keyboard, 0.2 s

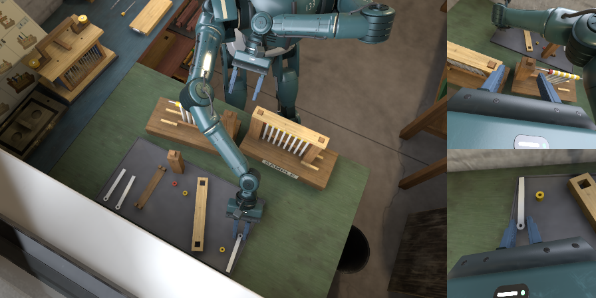R 67 1034 121, -13 70 -70, -98 1 19, 22. L 73 806 528, -25 66 -71, -95 -2 32, 68. Base. Camera 1907, 1 92 38, 100 -1 0

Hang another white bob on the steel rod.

R> x22
